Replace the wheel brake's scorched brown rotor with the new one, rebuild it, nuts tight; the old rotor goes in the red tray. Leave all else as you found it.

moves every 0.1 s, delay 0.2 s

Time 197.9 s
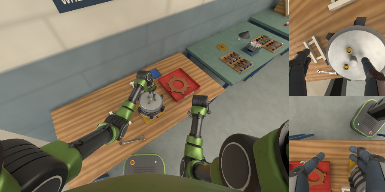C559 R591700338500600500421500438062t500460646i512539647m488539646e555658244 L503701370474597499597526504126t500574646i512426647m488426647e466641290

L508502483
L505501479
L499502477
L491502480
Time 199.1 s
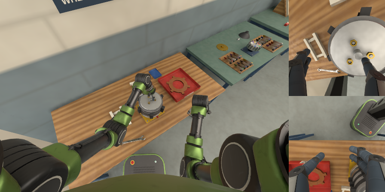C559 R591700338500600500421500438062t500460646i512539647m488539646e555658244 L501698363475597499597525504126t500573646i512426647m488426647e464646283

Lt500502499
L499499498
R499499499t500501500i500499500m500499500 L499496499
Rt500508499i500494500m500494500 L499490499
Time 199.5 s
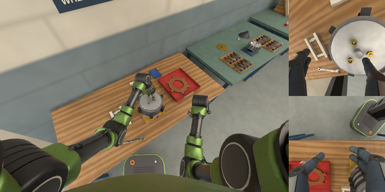C559 R591700338500600500421500438062t500460646i512539647m488539646e555658245 L501698363474597499597526504126t500575645i512426647m488426647e463646284

R499498499t500503500i500497500m500497500 L501485500500506501500
R499497499t500507499i500494499m500494500 L504482502500517503500
R499496499t500516497i500486498m500487498 L507484504501529505500
R500495499t500504500i500496500m500497500 L510487506501539506500
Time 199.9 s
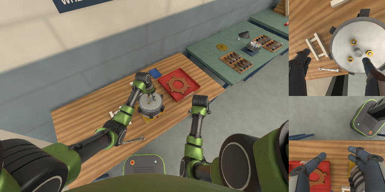C559 R591700338500600500421500438053t500465645i512535647m488535647e555658244 L501695363473596501596527498126t500575645i512426647m488426647e464645284

R500493499t500495501i500503501m500502501 L511490508502546507500
R500492499m500506501 L512492508503549507500
R499491499i500504500 L511492508504550507500
R499490499t500498500 L511493507505550506500
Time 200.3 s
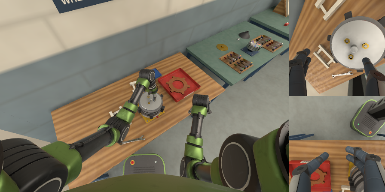C559 R591698338500600500421500438050t500466645i512533647m488533647e555658245 L505691367470594519580535452126t500575645i512426647m488426647e468642288

R499493498 L511492508506550506500
R499498497 L511492509508550504500
R500503496 L512492511509550503500
R500506497 L512492512510549502500
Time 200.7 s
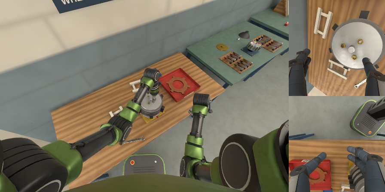C559 R591696338500600500421500438052t500465645i512534646m488534647e555658245 L508689370478590537547543423126t500575645i512426647m488426647e470642287

R499507498 L511492512510549501500
R499506499 L510493510510550501500
R499505499 L507494508508549500500
R499504499 L506496505506547500500
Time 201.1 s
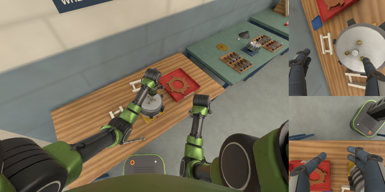C559 R592699337500600500421500438052t500465645i512534646m488534647e555658244 L512686374501585552501552415126t500575645i512426647m488426647e470643285

R499503499 L504500503504538500500
R499502499 L502507501503525500500
L501510500
L500508499
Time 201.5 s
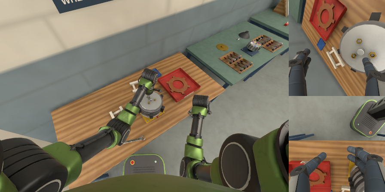C559 R592700337500600500421500438052t500465645i512534646m488534647e555658244 L515686376525582551465557426126t500575645i512426647m488426647e468644285

hold
hold
hold
L499505498
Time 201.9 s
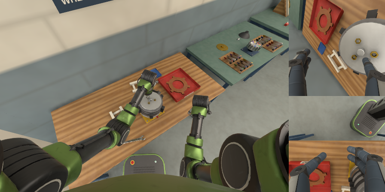C559 R592700337500600500421500438052t500465645i512534646m488534647e555658244 L515688376527582551462557428126t500575645i512426647m488426647e467645284

L501511496
L511512486
L520511476
L518513477
L508517484
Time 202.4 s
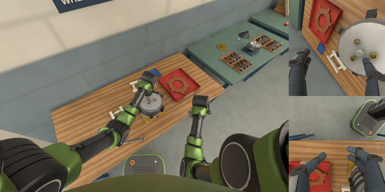C559 R592700337500600500421500438052t500465645i512534646m488534647e555658244 L517692374527582551462557427126t500575645i512426647m488426647e468646282

L494514491
L485508495
L480502498
L479501502
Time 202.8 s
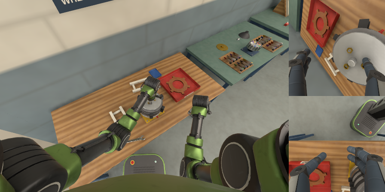C559 R592700337500600500421500438052t500465645i512534646m488534647e555658244 L519696369527582551462557428126t500575646i512426647m488426647e467647279

L482500510
L488499516
L497499518t500496502
L504497517t500494503
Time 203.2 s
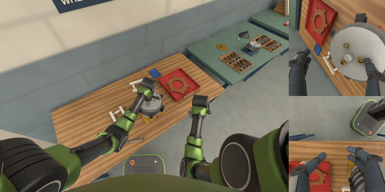C559 R592700338500600500421500438052t500465645i512534646m488534647e555658245 L514697371527582550463557427126t500580643i512426647m488426647e465648280

L507489513t500492504
L508482508t500490505
L516483493t500489505
L523492479
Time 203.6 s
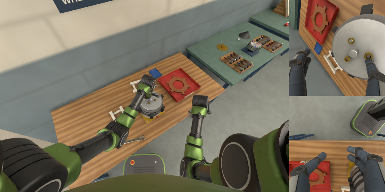C559 R592700337500600500421500438052t500465645i512534646m488534647e556658244 L515696375526582550461557427126t500579644i512426647m488426647e467645283

L519506477t500501499
L508515484t500504498
L494514491
L484508495
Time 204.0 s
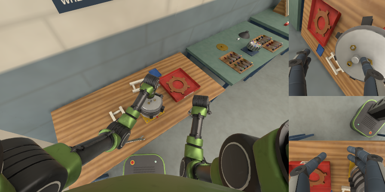C559 R592700337500600500421500438052t500465645i512534646m488534647e555658244 L520694370527582551462557428126t500572647i512426647m488426647e468646280

L480502499
L480500503
L482499510t500501500
R498499499 L487499516t500498501
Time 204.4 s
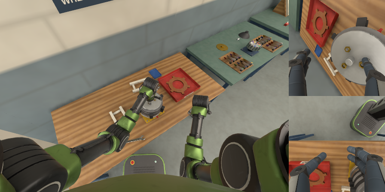C559 R591700338500600500421500438052t500465645i512534646m488534647e554658245 L516697369527582550463557427126t500577644i512426647m488426647e465648278

L496499518t500496502
L504498517t500493503
L507490513t500492504
L508483508t500490504
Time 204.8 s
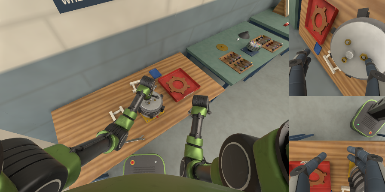C559 R592700338500600500421500438052t500465645i512534646m488534647e555658245 L514697373526583550462556427126t500581643i512426647m488426647e466646282

L517483494t500489505
L523492480t500492503
L519505477t500500499
L507514483t500504498
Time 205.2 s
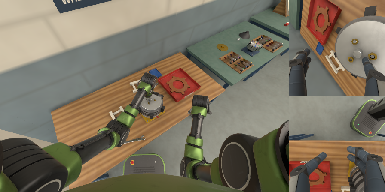C559 R592700337500600500421500438052t500465645i512534646m488534647e555658243 L518693373527582551462557427126t500571647i512426647m488426647e468646282

L494514491
L484508496
L481503499
L480501503
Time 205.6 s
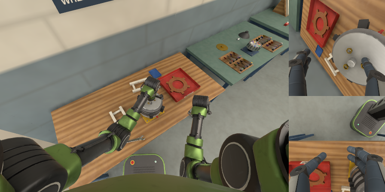C559 R592700337500600500421500438052t500465645i512534646m488534647e555658244 L519697369527582551462557428126t500574646i512426647m488426647e467647279

L481500510t500501500
L486500516
L495500518t500496502
L503498517t500494503
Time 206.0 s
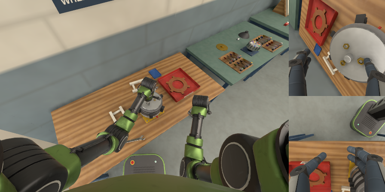C559 R591700338500600500421500438052t500465645i512534646m488534647e555658245 L514697371527582550463557426126t500580643i512426647m488426647e465648280

L506491514t500492504
L506483510t500490505
L505482506t500489505
L503487501t500492503
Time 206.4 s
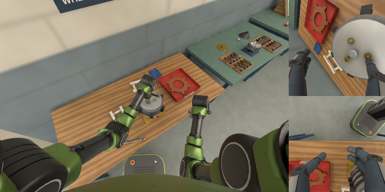C559 R592700337500600500421500438052t500465645i512534646m488534647e556658244 L515695375526582550461557427126t500577645i512426647m488426647e467645283

Lt500500499
Lt500504498
hold
hold
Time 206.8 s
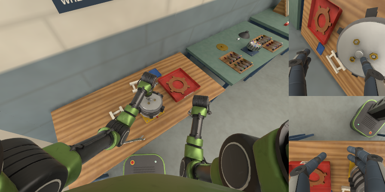C559 R592700337500600500421500438052t500465645i512534646m488534647e555658244 L515692376527582551462557427126t500571647i512426647m488426647e467645284

hold
L511501488
L520504477
L519510476
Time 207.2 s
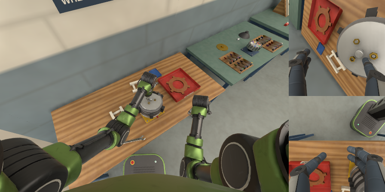C559 R592700337500600500421500438052t500465645i512534646m488534647e555658244 L515692376527582551462557427126t500575646i512426647m488426647e467645283

L508515483
L495514490
L485508495
L480503499
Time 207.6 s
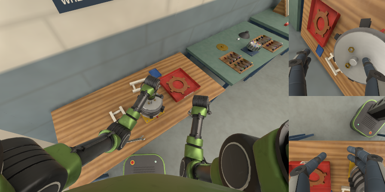C559 R592700337500600500421500438052t500465645i512534646m488534647e555658244 L520696370527582551462557428126t500575646i512426647m488426647e467647280

L479501503
L481500510
L486500516
L495500518t500496502
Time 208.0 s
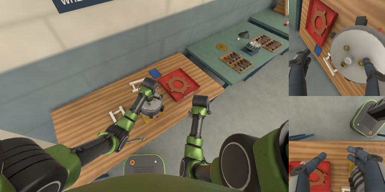C559 R591700338500600500421500438052t500465645i512534646m488534647e554658245 L515697369527582550463557426126t500578644i512426647m488426647e464648279

L504499518t500494503
L507491514t500492504
L508484508t500490504
L516484493t500490505
